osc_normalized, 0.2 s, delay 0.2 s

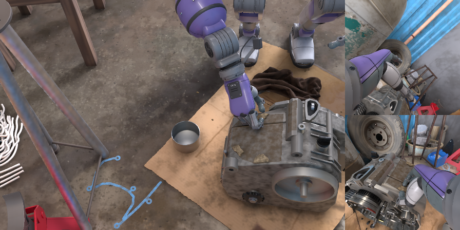R 474 -65 236, -1 54 -84, 100 -5 -4, 8, tips 18 30 107, 18 63 108, 6 43 74, -10 40 66. L 424 124 421, 73 -68 -9, -68 -72 -11, 96, tips 15 12 123, 21 -106 124, 4 -106 125, -13 -107 122. Camera 1080 -143 1110, -56 -15 -81, -12 99 -10

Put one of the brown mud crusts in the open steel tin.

[0.022, -0.001, 0.003, -0.005, -0.025, -0.010, 0.99, 0.000, 0.018, 0.000, 0.006, -0.020, 0.000, 0.000, 0.000, 0.000, 0.000, 0.000, 0.000, 0.000, 0.000, 0.000, 0.000, 0.000, 0.000, -1.00, 0.000, 0.000, 0.000, 0.000, 0.000, 0.000, 0.000, 0.000, 0.000, 0.000, 0.000, 0.000]
